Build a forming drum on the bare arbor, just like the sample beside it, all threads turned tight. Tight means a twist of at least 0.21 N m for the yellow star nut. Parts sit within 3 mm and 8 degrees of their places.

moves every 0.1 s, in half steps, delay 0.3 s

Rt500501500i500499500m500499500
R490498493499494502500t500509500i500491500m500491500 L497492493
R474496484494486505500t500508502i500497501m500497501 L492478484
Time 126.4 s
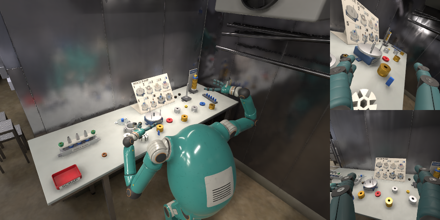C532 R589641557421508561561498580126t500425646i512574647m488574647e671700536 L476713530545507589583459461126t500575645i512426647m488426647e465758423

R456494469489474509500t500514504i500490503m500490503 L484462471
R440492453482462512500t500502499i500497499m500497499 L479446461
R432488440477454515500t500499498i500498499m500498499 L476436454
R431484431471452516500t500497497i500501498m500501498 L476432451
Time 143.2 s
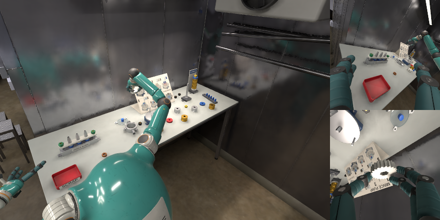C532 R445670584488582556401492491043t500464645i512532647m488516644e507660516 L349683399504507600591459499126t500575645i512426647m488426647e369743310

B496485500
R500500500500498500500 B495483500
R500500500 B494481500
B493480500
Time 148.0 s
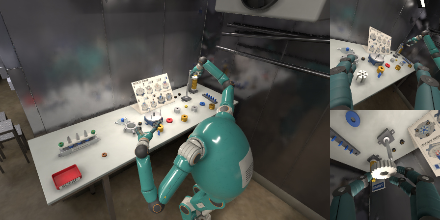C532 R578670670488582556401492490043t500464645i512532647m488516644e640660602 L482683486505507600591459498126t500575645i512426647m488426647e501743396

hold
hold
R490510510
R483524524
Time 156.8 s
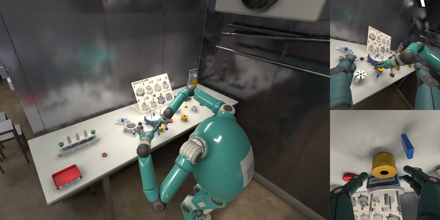C532 R501733551476584549411501455076t500454646i512547647m488547647e558665581 L483683487505507600591459498126t500575645i512426647m488426647e502743396

Rt500507500i500488500m500488500
Rt500510500i500488500m500488500
Rt500512499i500500499m500500499
Rt500501499i500498499m500498499
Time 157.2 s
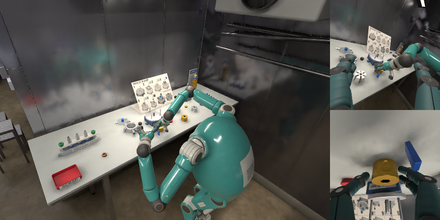C532 R501736551476584549411501455058t500458646i512534647m488534647e558667581 L483683487505507600591459498126t500575645i512426647m488426647e502743396

Rt500510498i500491497m500491497
R500498500t500519495i500480495m500480495
R500488500t500527492i500476493m500476493
R502472501i500477494
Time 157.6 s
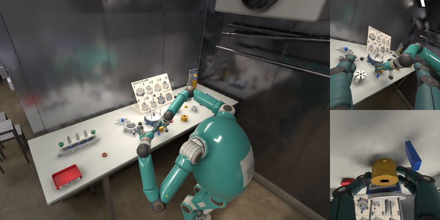C532 R501736551476584549411501455052t500463645i512532646m488531647e558667581 L483683487505507600591459498126t500575645i512426647m488426647e502743396

R500448503t500528492e507464497
R502428501
R500414503
R501408506
R503408507
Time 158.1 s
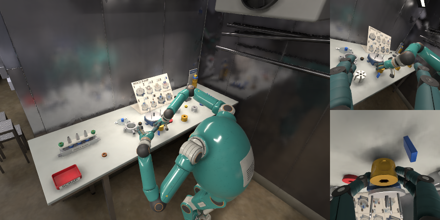C532 R501729551476584549411501455050t500463645i512530646m488530646e559661581 L483683487505507600591459498126t500575645i512426647m488426647e502743396

R504408505
R503408507e520454497
R502410511e522452493
R504414525e532452500
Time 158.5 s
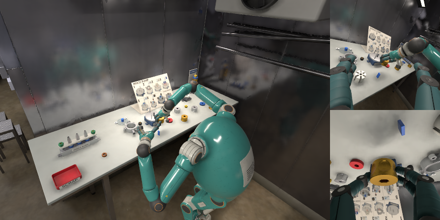C532 R501713552476584549411501455050t500463645i512530646m488530646e563654582 L483683487505507600591459498126t500575645i512426647m488426647e502743396

R507422542500498500500e541452505
R509436567500496500500e557462521
R511450589500492500500e562482534
R511468601500492500500e561500541
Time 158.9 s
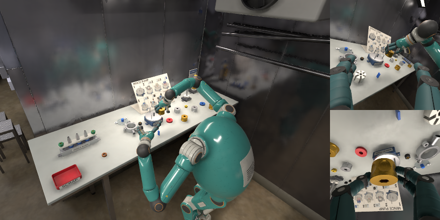C532 R502692557476584549411501455050t500463645i512530646m488530646e571641582 L483683487505507600591459498126t500575645i512426647m488426647e502743396

R513480605502492501500e559512542
R512488607502492501500e558516539
R512486607502492501500e553516533
R513486605501492498500
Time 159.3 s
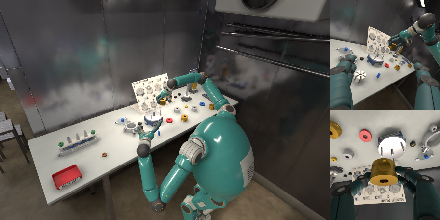C532 R503683576474584548413501451050t500463645i512530646m488530646e584640591 L483683487505507600591459498126t500575645i512426647m488426647e502743396

R515488604501492498500
R513488595502492501500
R511490584502494501500
R509490567502496501500
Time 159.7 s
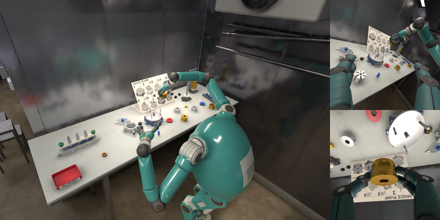C532 R506681600471584546416501445050t500463645i512530646m488530646e595645597 L483683487505507600591459498126t500575645i512426647m488426647e502743396

R506492553502496501500
R505494538
R504494525500498500500
R502494511
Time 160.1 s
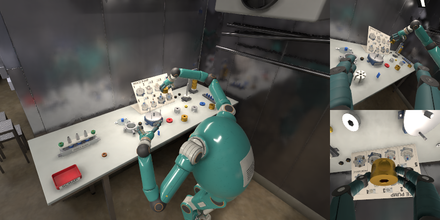C532 R507680616469584545419501442050t500463645i512530646m488530646e599647600 L483683487505507600591459498126t500575645i512426647m488426647e502743396

hold
hold
hold
hold
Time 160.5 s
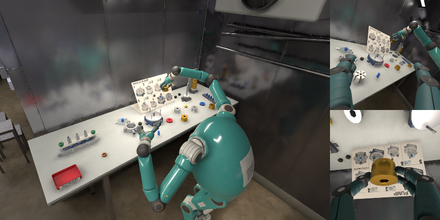C532 R508680622468584544420501440050t500463645i512530646m488530646e600648600 L483683487505507600591459498126t500575645i512426647m488426647e502743396

hold
R501494496
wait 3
B501498497
B503493489
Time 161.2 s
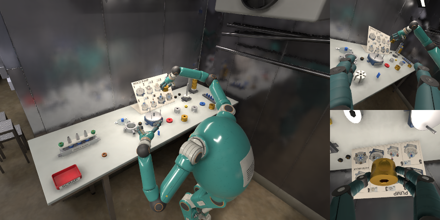C532 R508680622468584544420501440050t500463645i512530646m488530646e600648600 L483683487505507600591459498126t500575645i512426647m488426647e502743396

B505486478
B508479466
R507498505500500500500 B510473457
B512469451
B512466447
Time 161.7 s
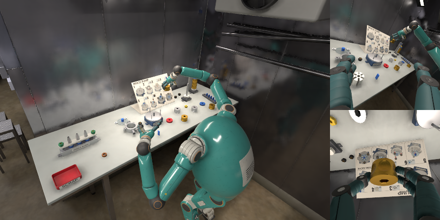C532 R516680629470584546417501444050t500463645i512530646m488530646e610648605 L485683495509506599591459494126t500575645i512426647m488426647e499743408

B512466446
B511468449
B510471454
B509476461
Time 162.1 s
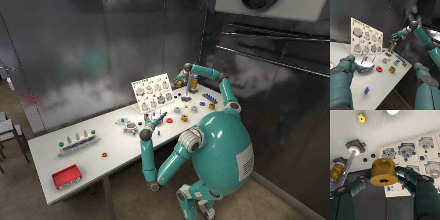C532 R542680650476584550410501455050t500463645i512530646m488530646e629648613 L493683521522507597589459482126t500575645i512426647m488426647e496743429

B507483471
B504490483
hold
hold
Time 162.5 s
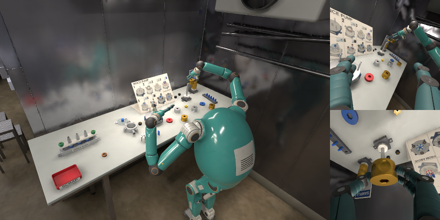C532 R576680670484584552405501470050t500463645i512530646m488530646e658648619 L508683550537507593586459469126t500575645i512426647m488426647e497743460

hold
hold
R502496501
hold
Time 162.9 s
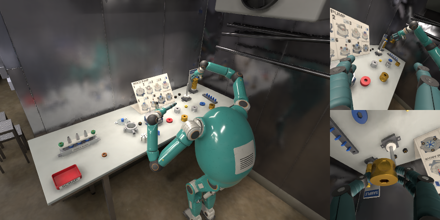C532 R579680671485584553404501471050t500463645i512530646m488530646e659648619 L510683552539507592585459467126t500575645i512426647m488426647e497743461

hold
R486498512
R474502530
R463506545
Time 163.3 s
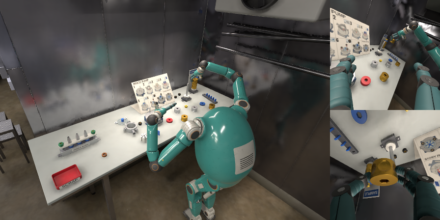C532 R579680671485584553404501471050t500463645i512530646m488530646e659648619 L510683553539507592585459467126t500575645i512426647m488426647e497743461

R458506549
R460506545
R467506536
R479508522
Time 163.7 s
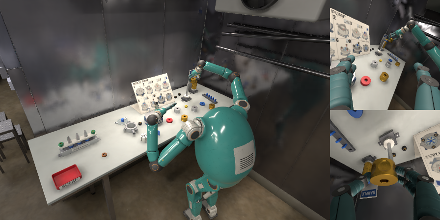C532 R573681679485584552404501471050t500463645i512530646m488530646e649650621 L510683553538507592585459467126t500575645i512426647m488426647e497743461

R489510512
R495504507
hold
hold
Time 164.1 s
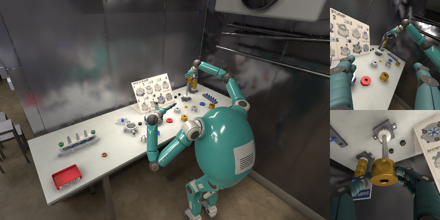C532 R567684686485584553404501471050t500463645i512530646m488530646e641652621 L510683553538507592585459467126t500575645i512426647m488426647e497743461

hold
hold
R499502494498498499500
R497508493496498499500
R496516495
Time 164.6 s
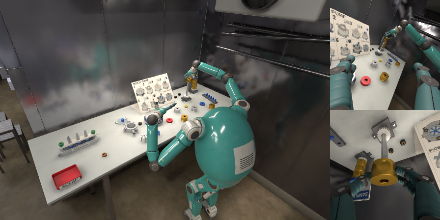C532 R566685687485584553404501471050t500463645i512530646m488530646e640653621 L510683553539507592585459467126t500575645i512426647m488426647e497743461

R498518496
R500522497500498500500
R501524498e508506503
R501528498e507510505
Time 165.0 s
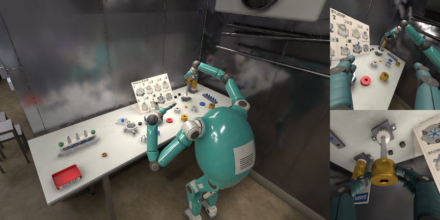C532 R566688686485585551404501470050t500463645i512530646m488530646e640654622 L510683553539507592585459467126t500575645i512426647m488426647e497743461

R500536497e505516506
R500554497e507520507
R500562500e510524507
R501568498e506528509
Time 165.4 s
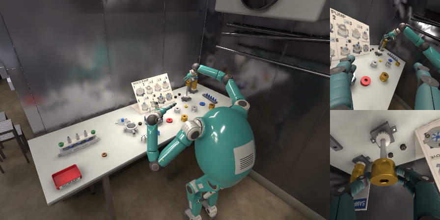C532 R566695686484585551405501470050t500463645i512530646m488530646e642657623 L510683553539507592585459467126t500575645i512426647m488426647e497743461

R500566497e504528508
R501560498e503524507
R501550498
R500536500
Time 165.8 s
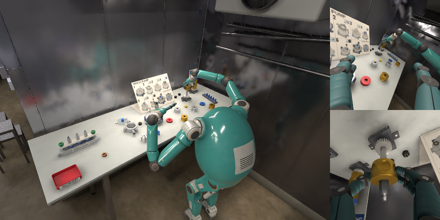C532 R566708686484585551405501470050t500463645i512530646m488530646e643662624 L510683553539507592585459467126t500575645i512426647m488426647e497743461

R500526497
R500518497
R501514498
R500506500
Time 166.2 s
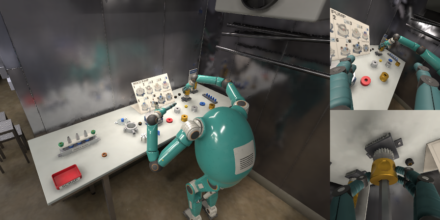C532 R566720686484585550405500470050t500463645i512530646m488530646e644667625 L510683553539507592585459467126t500575645i512426647m488426647e497743461

hold
hold
hold
R501498496t500515497i500488498m500489498
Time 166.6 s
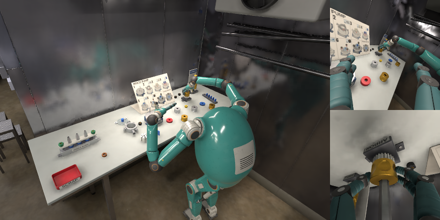C532 R566724686484585550405500469050t500463645i512530646m488530646e644669625 L510683553539507592585459467126t500575645i512426647m488426647e497743461

R501498491t500501500i500499500m500499500
R504496488t500498500i500501500m500501500
R504494483500502500500t500497500i500503500m500502500
R509490470500504500500t500497500i500504500m500503500
R515488459500506500500t500493500i500511500m500511500
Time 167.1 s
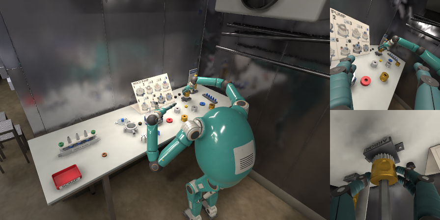C532 R566724685484585551405500470053t500461645i512531647m488532647e645669626 L510683553539507592585459467126t500575645i512426647m488426647e497743461

R527482445500510500500t500485500i500518500m500519500
R541480436500512500500t500481500i500523500m500523500e543470494
R563486439498512499500t500487500
R583492446498510499500
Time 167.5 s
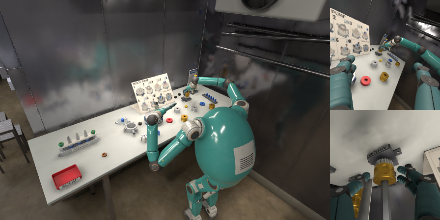C532 R569721676486584552403500474070t500454645i512541647m488541647e650666625 L510683553539507592585459467126t500575645i512426647m488426647e497743461

R594498454498510499500
R597498456498510499500
R597498456498510499500
R596498455500510500500
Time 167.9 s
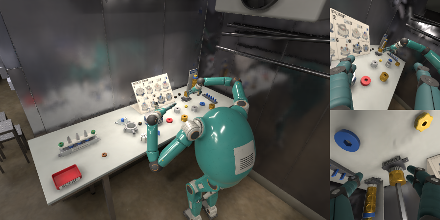C532 R586718664490584553402500482100t500441646i512558647m488557647e666661623 L510683552539507592585459467126t500575645i512426647m488426647e497743461

R597498456500512500500
R593500458498512499500
R585506463498510499500
R572514468498508499500
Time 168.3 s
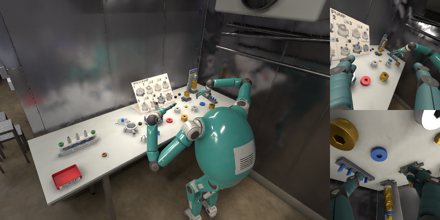C532 R607718655494584554401500490100t500441646i512558647m488558647e686660615 L510683552539507592585459467126t500575645i512426647m488426647e497743461

R553526477498508499500
R533534484500506500500
R519532491500504500500
R511524495
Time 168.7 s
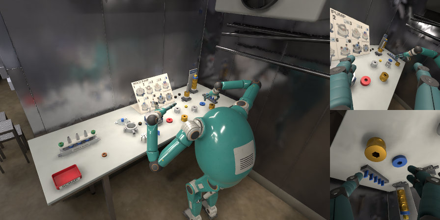C532 R624721648498585553400500496100t500441646i512558647m488558647e699659607 L510683552539507592585459467126t500575645i512426647m488426647e497743461

R504512498
hold
R500500500
hold
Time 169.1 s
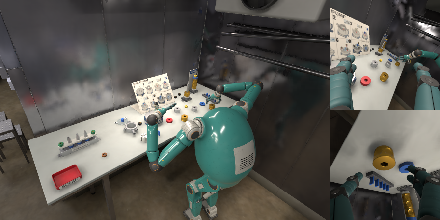C532 R626726646499585553400500498100t500441646i512558647m488558647e700660606 L510683552539507592585459467126t500575645i512426647m488426647e497743461

hold
hold
hold
R499500502
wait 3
R500516500t500511500i500493500m500493500
R501532498498500499500t500514500i500489500m500489500e493504507
R500538497i500489500m500489500e491504509
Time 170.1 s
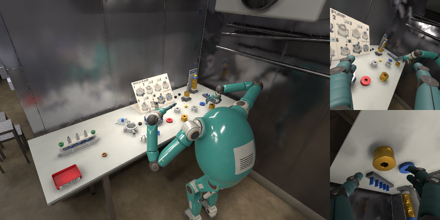C532 R626726647499585553400500498100t500441646i512558647m488558647e700661606 L510683552539507592585459467126t500575645i512426647m488426647e497743461

R501534498i500489500m500489500e490506507
R501530498i500489500m500489500
R500518500t500503500i500489500m500489500
R500510500t500505500i500488500m500488500
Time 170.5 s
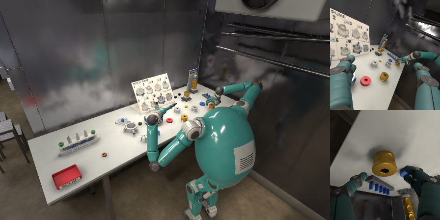C532 R626731646500585553400501498079t500453646i512549647m488549647e699661607 L510683552539507592585459467126t500575645i512426647m488426647e497743461

R500504500t500508500i500488500m500488500
Rt500511500i500488500m500488500
Rt500512500i500500499m500496500
Rt500501500i500498499
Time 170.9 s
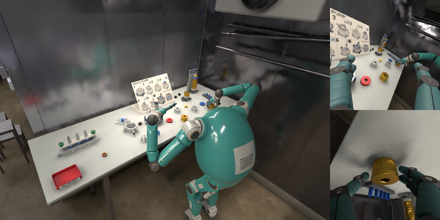C532 R626736646500585553400501498063t500456646i512537647m488536647e698662608 L510683552539507592585459467126t500575645i512426647m488426647e497743461

Rt500510498i500490498m500491498
R500498500t500520495i500480496m500481495
R499486502t500528492i500476494m500476493
R496472502m500478493
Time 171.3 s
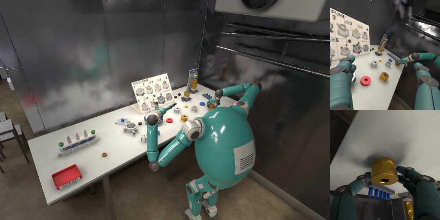C532 R627736646500585553400501498053t500463646i512534647m488532648e698663608 L510683552539507592585459467126t500575645i512426647m488426647e497743461

R487448508t500529491i500476493m500477493
R477428511501498498500
R464416519501490498500
R455412529500482500500
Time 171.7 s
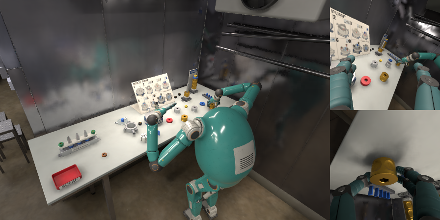C532 R626734647500585552400501498050t500463646i512531647m488529647e698662608 L510683553539507592585459467126t500575645i512426647m488426647e497743461

R446412538500476500500
R441410542500474500500
R439412540502474501500e464480516
R439412540502472501500e460476515
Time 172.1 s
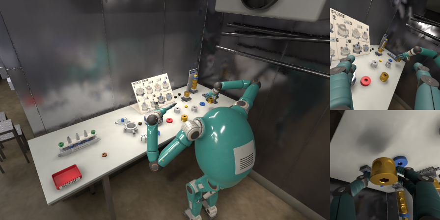C532 R618716652495585552401501489050t500463645i512531647m488529647e694658610 L510683553539507592585459467126t500575645i512426647m488426647e497743461

R439414540500472500500e453478518
R437418544500472500500e446482521
R429430548503472500500e437488524
R423440553503472500500e428486522
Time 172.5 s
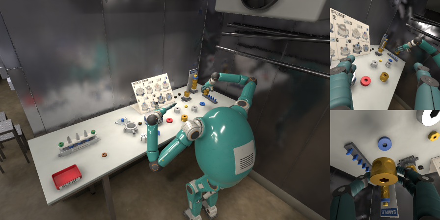C532 R606700660486585551404501472050t500463645i512531647m488529647e688654613 L510683553539507592585459467126t500575645i512426647m488426647e497743461

R423456553502474501500
R426466553502476501500
R430484551502478501500
R436496545502482501500
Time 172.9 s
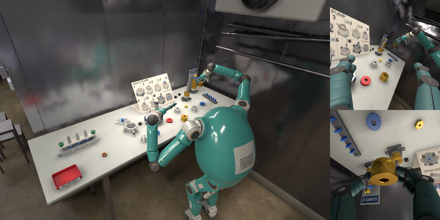C532 R588684672475585546413501450050t500463645i512531647m488529647e669651619 L510683553538507592585459467126t500575645i512426647m488426647e497743461

R446504538503484500500
R459508530503486500500
R473512520
R485510511
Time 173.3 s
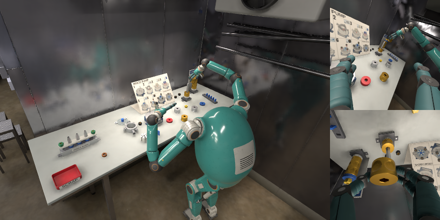C532 R572682682467585541422501437050t500463645i512531647m488529647e653653622 L510683553538507592585459467126t500575645i512426647m488426647e497743461

R493504503500500500500
R500498500
hold
hold
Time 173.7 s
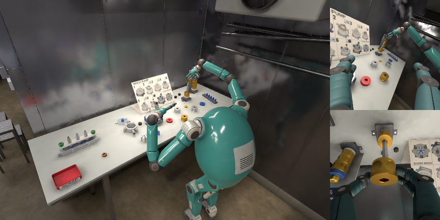C532 R567685686466585540426501433050t500463645i512531647m488529647e648655622 L510683553538507592585459467126t500575645i512426647m488426647e497743461

hold
hold
R501496496
hold
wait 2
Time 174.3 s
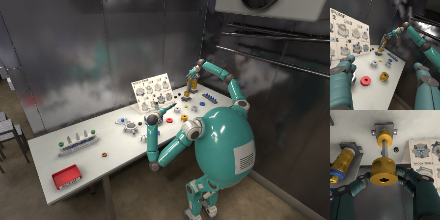C532 R567685687466585540426501433050t500463645i512531647m488529647e648655622 L510683553539507592585459467126t500575645i512426647m488426647e497743461

R497502498497502498500
R494508498494502498500
R492516497496502499500
R498522499
R501524498e505504503
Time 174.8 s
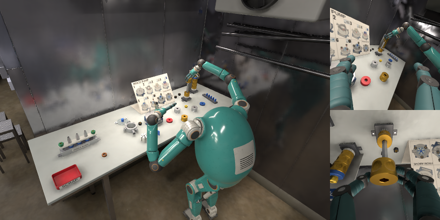C532 R566686686467586539425501434050t500463645i512531647m488529647e646655623 L510683553539507592585459467126t500575645i512426647m488426647e497743461

R503526500e508506503
R501540498e511516505
R501554498e511524508
R501564498e511526508
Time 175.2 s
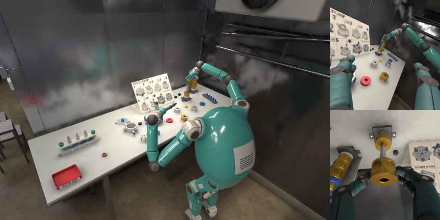C532 R566692686467587538425500434050t500463645i512531647m488529647e647657623 L510683553539507592585459467126t500575645i512426647m488426647e497743461

R498560499e508522506
R501548498
R501534498
R501526498
